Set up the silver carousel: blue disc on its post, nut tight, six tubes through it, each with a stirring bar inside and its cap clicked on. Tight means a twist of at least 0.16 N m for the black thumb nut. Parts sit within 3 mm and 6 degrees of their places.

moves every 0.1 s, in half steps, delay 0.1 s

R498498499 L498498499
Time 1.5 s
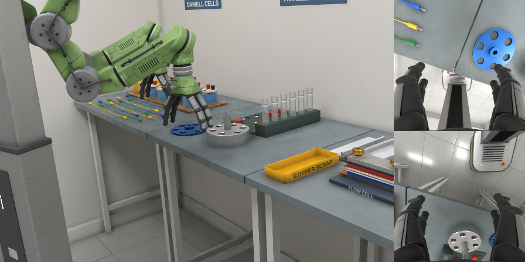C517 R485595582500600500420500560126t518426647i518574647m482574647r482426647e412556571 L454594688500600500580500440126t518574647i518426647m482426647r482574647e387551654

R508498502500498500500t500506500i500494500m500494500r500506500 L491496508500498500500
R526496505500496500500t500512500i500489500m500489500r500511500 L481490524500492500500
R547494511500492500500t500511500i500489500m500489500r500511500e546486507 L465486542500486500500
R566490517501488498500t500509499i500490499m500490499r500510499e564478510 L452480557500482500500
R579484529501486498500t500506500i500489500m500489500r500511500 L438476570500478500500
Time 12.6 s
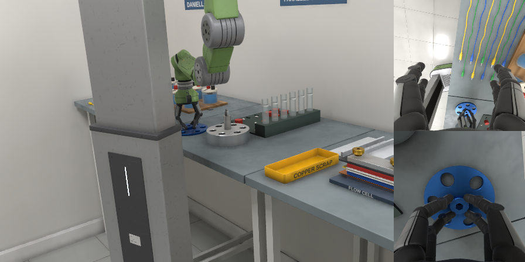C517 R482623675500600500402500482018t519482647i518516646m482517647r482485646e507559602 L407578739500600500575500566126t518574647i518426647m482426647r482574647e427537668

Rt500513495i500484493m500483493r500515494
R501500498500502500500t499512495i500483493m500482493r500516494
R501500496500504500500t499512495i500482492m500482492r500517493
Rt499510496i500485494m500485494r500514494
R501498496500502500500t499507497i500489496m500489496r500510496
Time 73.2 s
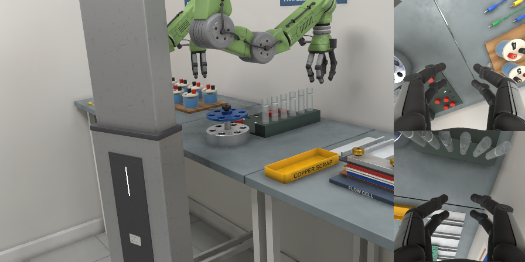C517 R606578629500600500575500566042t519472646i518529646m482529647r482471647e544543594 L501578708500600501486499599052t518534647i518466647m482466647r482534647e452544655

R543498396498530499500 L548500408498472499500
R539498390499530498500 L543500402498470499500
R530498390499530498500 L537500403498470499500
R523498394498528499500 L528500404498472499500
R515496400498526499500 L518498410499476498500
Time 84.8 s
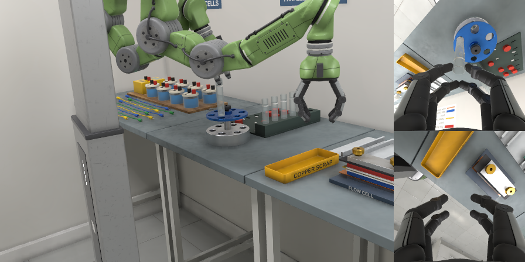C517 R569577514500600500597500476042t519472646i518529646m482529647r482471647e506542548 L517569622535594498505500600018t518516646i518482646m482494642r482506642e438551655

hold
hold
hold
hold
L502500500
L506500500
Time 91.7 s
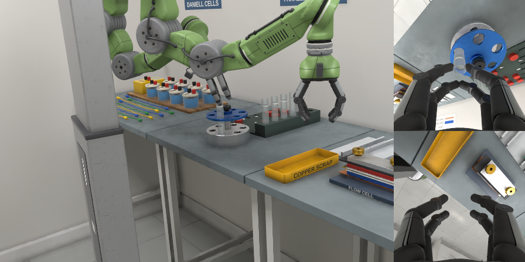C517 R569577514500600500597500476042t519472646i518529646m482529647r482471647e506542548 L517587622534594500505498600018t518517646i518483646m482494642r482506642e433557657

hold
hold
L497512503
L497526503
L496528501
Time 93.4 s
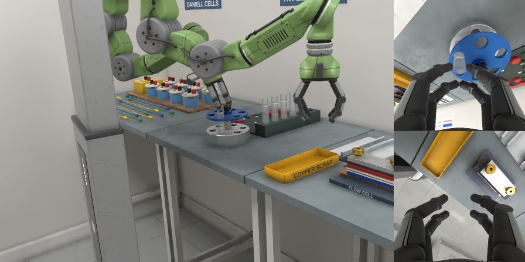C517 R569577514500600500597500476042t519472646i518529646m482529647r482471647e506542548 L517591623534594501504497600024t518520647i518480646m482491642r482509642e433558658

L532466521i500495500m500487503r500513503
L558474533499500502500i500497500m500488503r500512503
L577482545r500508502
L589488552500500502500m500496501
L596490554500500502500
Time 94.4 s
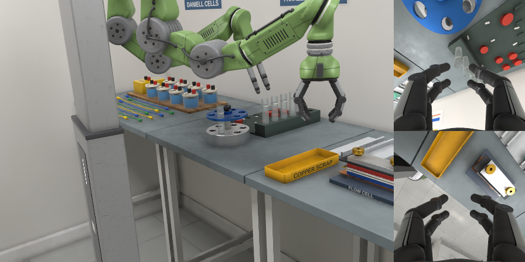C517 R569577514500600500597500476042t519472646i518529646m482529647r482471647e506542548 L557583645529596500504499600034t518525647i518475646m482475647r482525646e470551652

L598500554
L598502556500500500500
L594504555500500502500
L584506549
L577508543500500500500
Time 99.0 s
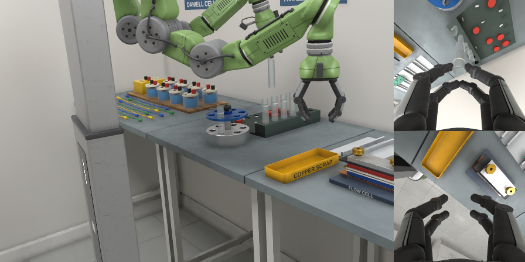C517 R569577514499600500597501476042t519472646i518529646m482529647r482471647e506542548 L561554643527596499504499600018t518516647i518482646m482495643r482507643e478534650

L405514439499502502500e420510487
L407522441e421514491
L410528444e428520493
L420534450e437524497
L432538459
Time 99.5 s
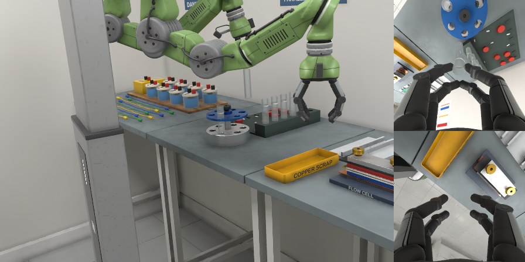C517 R569577514500600500597501476042t519472646i518529646m482529647r482471647e506542548 L538559628527596499505500600018t518516647i518482646m482495643r482507643e458540648

L449542469500502502500
L466542480
L481534490
L491524496
L496512501
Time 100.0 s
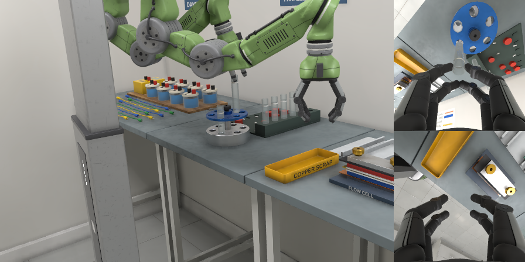C517 R569577514500600500597500476042t519472646i518529646m482529647r482471647e506542548 L530569623526597499506499600018t518516647i518482646m482495643r482507643e451546649

L496504501
hold
hold
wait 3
L497500505
L498502507
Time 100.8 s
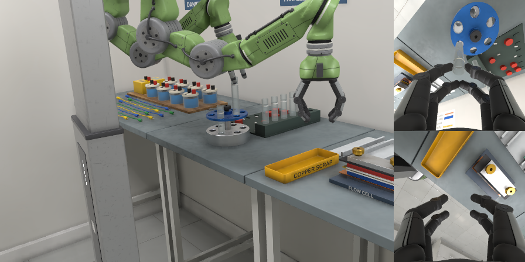C517 R569577514500600500597500476042t519472646i518529646m482529647r482471647e506542548 L530569623526597499506500600018t518516647i518482646m482495643r482507643e451546649

L497504505
L497506503
L498512500
L498516500
hold
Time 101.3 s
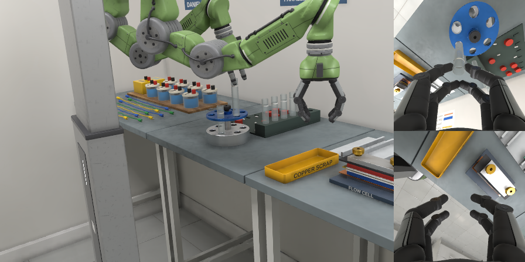C517 R569577514500600500597500476042t519472646i518529646m482529647r482471647e506542548 L530572624526597499506500600018t518516647i518482646m482495643r482507643e451548650

L496502501
L496500501
hold
L499500502
L499512502
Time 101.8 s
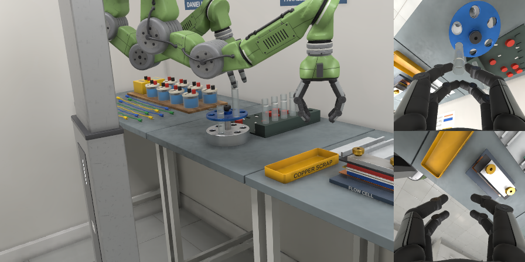C517 R569577514500600500597500476042t519472646i518529646m482529647r482471647e506542548 L530573624526597499506500600018t518516647i518482646m482495643r482507643e450548650

L498526500
L498540500
L498548500498500500500
L496550501
L496544501500500500500
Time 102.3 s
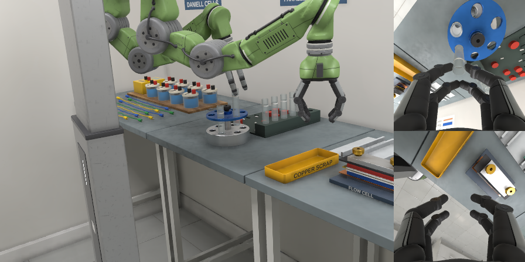C517 R569577514500600500597500476042t519472646i518529646m482529647r482471647e506542548 L530582624525597498506500600018t518516647i518482646m482495643r482507643e448553651

L496540501
L496538501
L496530501
L499522502
L499512502
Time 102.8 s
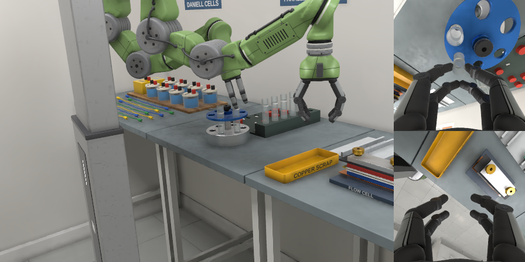C517 R569577514500600500597500476042t519472646i518529646m482529647r482471647e506542548 L530592624525597499506500600018t518516647i518482646m482495643r482507643e446556651

hold
hold
L496500501500498500500t500491496i500514495m500505498r500495498
Lt500497499i500505499m500502500r500498500
L498498500500498500500t500501500i500499500m500499500r500501500
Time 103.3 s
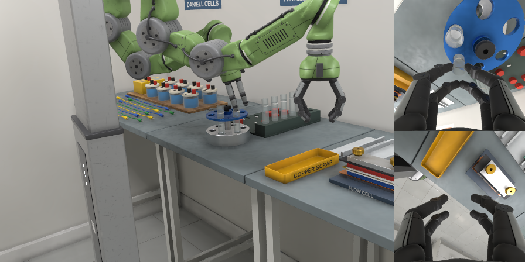C517 R569577514500600500597500476042t519472646i518529646m482529647r482471647e506542548 L530593624525597499505500600019t518516647i518482647m482495643r482507643e446556652

L499496502500498500500t500501500m500499500r500501500
L499486502500498500500t500502500i500498500m500498500r500502500
L499472504t500502500i500498500m500498500r500502500
L513464511t500505500i500495500m500492501r500508501
L532466523500498500500t500507500i500493500m500486502r500513502
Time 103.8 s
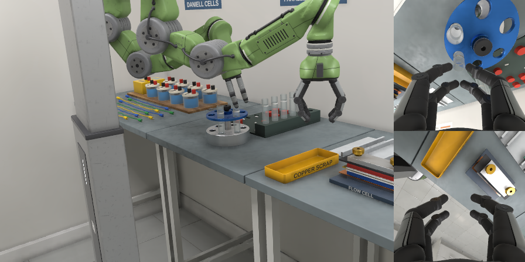C517 R569577514500600500597500476042t519472646i518529646m482529647r482471647e506542548 L532589625525597499504500600026t518520647i518478647m482491644r482511644e448555651

L555474538500496500500i500496499m500486502r500512502
L572484550i500499500m500490502r500509502
L586490557500498498500m500494501
L592492562500496498500r500503501
L592494564
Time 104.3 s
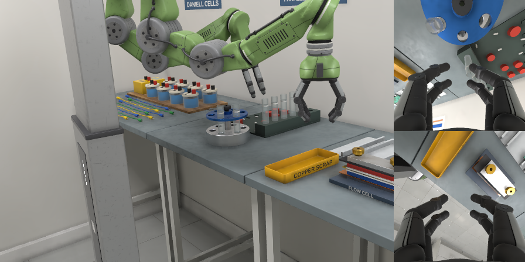C517 R569577514500600500597500476042t519472646i518529646m482529647r482471647e506542548 L552585637525597499501500600035t518526647i518474647m482476646r482524646e465551650

L592496564501496498500
L592500564501496498500
L590500562
L582502556500496498500
L572506550
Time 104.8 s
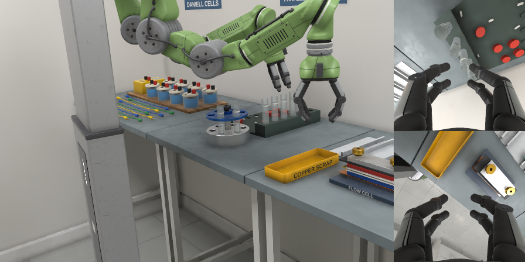C517 R569577514500600500597500476042t519472646i518529646m482529647r482471647e506542548 L576585654525597500498500600035t518526647i518474647m482475646r482525647e485543654

L560508541501498498500
L545510532501498498500
L526514520m500499501
L510516508
L500510502
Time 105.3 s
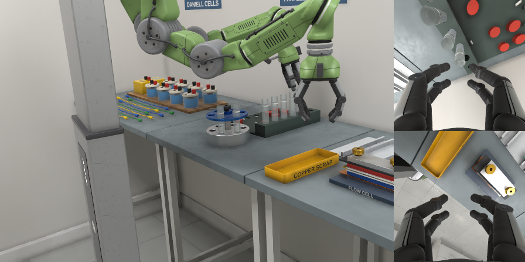C517 R569577514500600500597500476042t519472646i518529646m482529647r482471647e506542548 L587589661525597501496500600035t518526647i518474647m482474647r482525647e495539657

L498502500
hold
hold
Lt500503500i500497500m500497500r500504500
hold
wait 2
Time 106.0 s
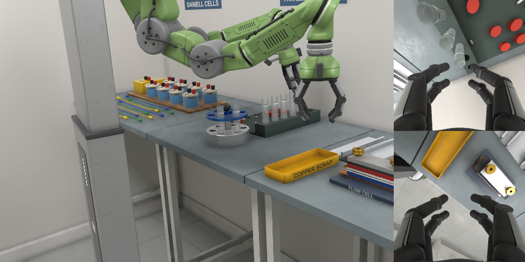C517 R569577514500600500597500476042t519472646i518529646m482529647r482471647e506542548 L587589661525597501496500600041t518529647i518472647m482472647r482528647e494539657

hold
hold
L496512501500498498500t500493500i500506500m500507500r500494500
L496524501t500488500i500512500m500512500r500488500
L496526501t500487500i500513500m500513500r500488500
L498520500t500497499i500503499m500504499r500497499
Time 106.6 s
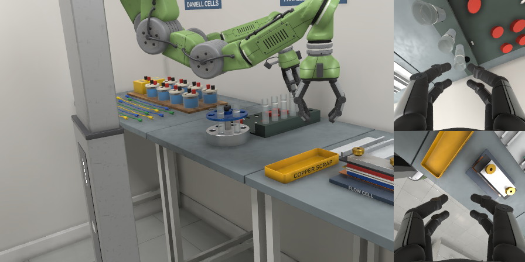C517 R569577514500600500597500476042t519472646i518529646m482529647r482471647e506542548 L587593661526597501495500600021t518518647i518481647m482481647r482519647e494541657

L496514501t500495498i500508497m500508497r500493498
L496508501t500490496i500514494m500513495r500488495
Lt500488495i500517494m500515494r500485494
L499500502500498500500r500490496
Lt500488496i500517494r500494498
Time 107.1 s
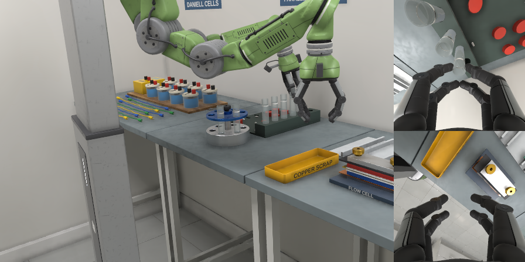C517 R569577514500600500597500476042t519472646i518529646m482529647r482471647e506542548 L587595661526597501495500600018t518516646i518482646m482494642r482507642e494541657

L497498503500496500500t500492498i500512497m500500501r500500501
L496486501t500495499i500508498m500496502r500504502
L496470501
L498448500
L498434500
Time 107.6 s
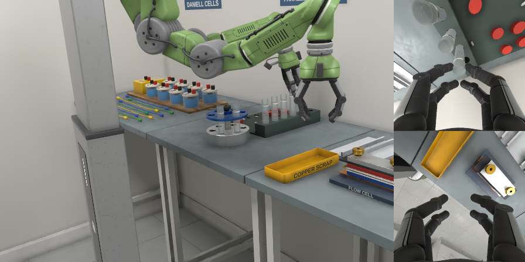C517 R569577514500600500597500476042t519472646i518529646m482529647r482471647e506542548 L587589661526597502493500600019t518517647i518482647m482491644r482510644e494540657

L498418500
L494408501
L485398499t500493498i500510497m500501500r500499500
L470396495500498500500t500492497i500512496m500503499r500497499e498460499
L444408491500496500500t500490496i500513495m500505498r500495498
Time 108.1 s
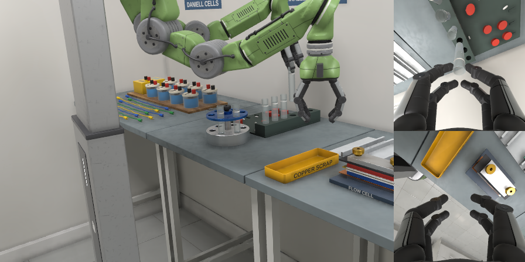C517 R569577514499600500597501476042t519472646i518529646m482529647r482471647e506542548 L584565660526596502493500600019t518517647i518482646m482492644r482510644e495532657

L419426487t500489496i500515495m500505498r500495498
L399452482500496502500t500489496i500517494m500505498r500495498
L392472479500496502500t500488495m500505497r500495497
L388492480499496502500
L388506480499496502500r500495498e405514493
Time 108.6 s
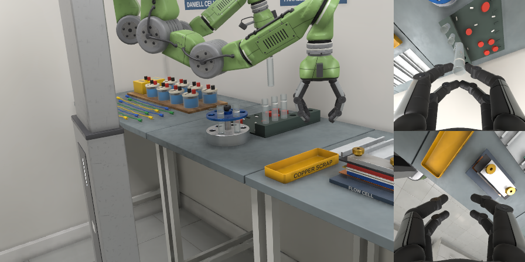C517 R569577514500600500597500476042t519472646i518529646m482529647r482471647e506542548 L560553656527596503489500599018t518516646i518482646m482495642r482507642e477534654

L388516480501496504500e398512495
L388524480501496504500e396516495
L390530480
L392534481500496502500
L403534485500494502500
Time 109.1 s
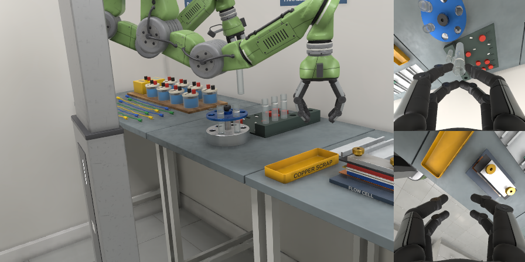C517 R569577514499600500597501476042t519472646i518529646m482529647r482471647e506542548 L532559650527596504486500599018t518516646i518482646m482494642r482507643e449540654

L417536488
L432536490499498502500
L446532491499498502500
L466526496t500490496i500515494m500502499r500498499
L481522499500498502500t500494498i500510497m500498501r500503501
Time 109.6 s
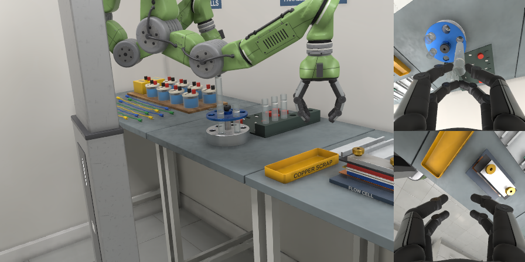C517 R569577514500600500597500476042t519472646i518529646m482529647r482471647e506542548 L516568647526596504483500599018t518516646i518482646m482494642r482507643e434546655

Lt500495499i500508498m500496502r500504502
L496504501t500495498
hold
hold
hold
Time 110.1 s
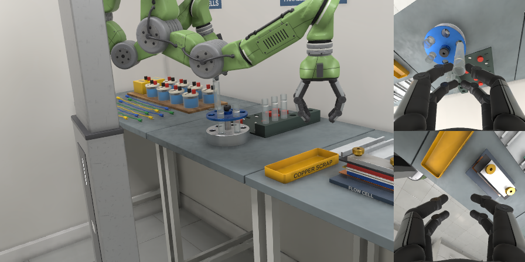C517 R569577514500600500597500476042t519472646i518529646m482529647r482471647e506542548 L515569647526597505482500598019t518517647i518482647m482491644r482511644e433547656

hold
hold
L498500499
L497502495
L495504497
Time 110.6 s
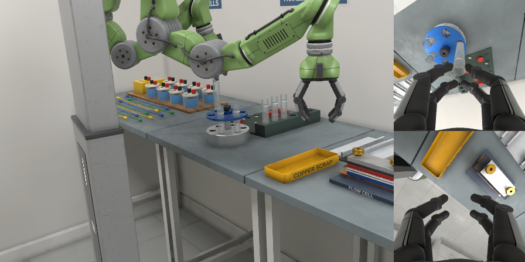C517 R569577514500600500597500476042t519472646i518529646m482529647r482471647e506542548 L515570647526597505482500598019t518517646i518482647m482491644r482511644e433547656

L496506499
L496510501
L498514500
L498510500
hold
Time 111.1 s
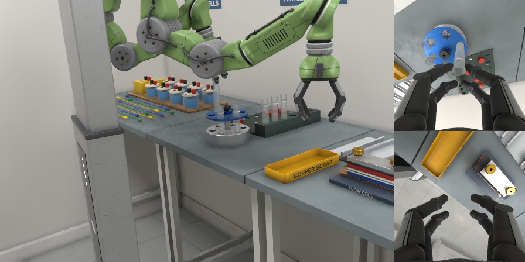C517 R569577514500600500597500476042t519472646i518529646m482529647r482471647e506542548 L515572646526597505482500598019t518517646i518482647m482491644r482511644e432549656

L496500501
hold
L496502501
L497512503
L497526505498500499500
L497540505496500499500
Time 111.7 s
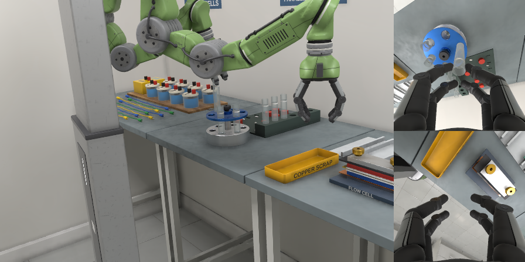C517 R569577514500600500597500476042t519472646i518529646m482529647r482471647e506542548 L515576647526597504482500598019t518517646i518482647m482491644r482511644e431550656

L497550505
L497550505
L499544502
L498540500i500509497
L496538501
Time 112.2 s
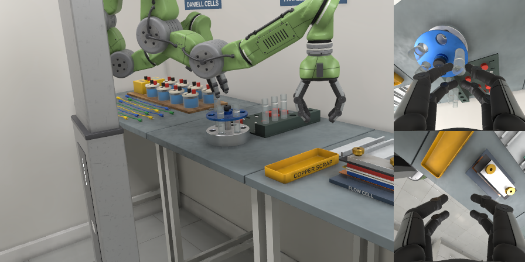C517 R569577514500600500597500476042t519472646i518529646m482529647r482471647e506542548 L515587647526597503482502598019t518517646i518481647m482490644r482511644e428555656

L496530501
L496522501
hold
L498502500498500499500
hold
